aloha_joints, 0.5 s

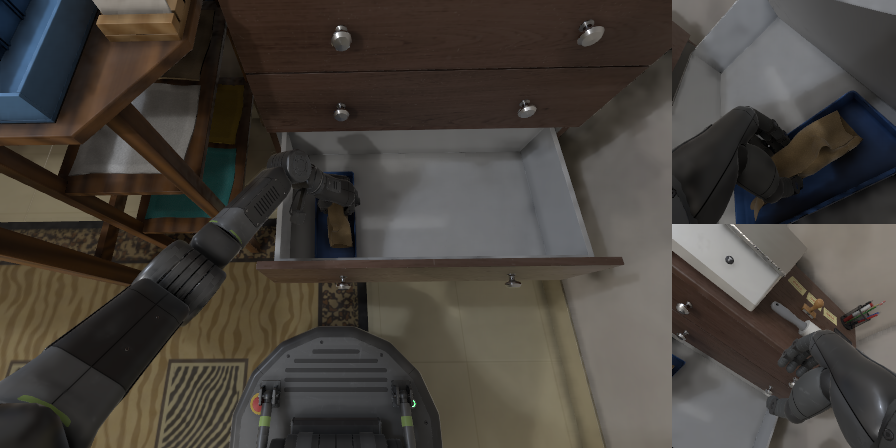R joints 109 41 -38 102 64 -116 38, 572 -265 962, 0 -1 -100, 100 4 0, 42, tips 15 18 125, 21 75 126, 4 75 125, -12 76 122, -28 78 109. L joints 56 3 -43 46 64 -59 -78, 551 -14 360, 0 1 -100, 0 100 1, 39, tips 15 -13 124, 21 -66 127, 3 -69 126, -13 -66 121, -27 -60 109. Torso joints 73. Base. Head 0 49. Camera 245 -17 1096, 34 1 -94, 0 -100 -2
[0.974, 0.046, -0.748, 0.795, 1.121, -1.033, -1.360, 0.41, 0.015, -0.013, 0.124, 0.021, -0.066, 0.127, 0.003, -0.069, 0.126, -0.013, -0.066, 0.121, -0.027, -0.060, 0.109, 1.902, 0.723, -0.661, 1.777, 1.122, -2.031, 0.669, 0.43, 0.015, 0.018, 0.125, 0.021, 0.075, 0.126, 0.004, 0.075, 0.125, -0.012, 0.076, 0.122, -0.028, 0.078, 0.109, 0.073, 0.000, 0.000, 0.000, 0.000, 0.851]

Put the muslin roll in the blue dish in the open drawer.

[0.978, 0.024, -0.736, 0.729, 1.137, -1.006, -1.407, 0.26, 0.016, -0.028, 0.123, 0.020, -0.055, 0.124, 0.004, -0.062, 0.124, -0.013, -0.066, 0.121, -0.027, -0.060, 0.109, 1.901, 0.722, -0.661, 1.777, 1.122, -2.031, 0.669, 0.43, 0.015, 0.018, 0.125, 0.021, 0.075, 0.126, 0.004, 0.075, 0.126, -0.012, 0.076, 0.122, -0.028, 0.077, 0.109, 0.073, 0.000, 0.000, 0.000, 0.000, 0.849]
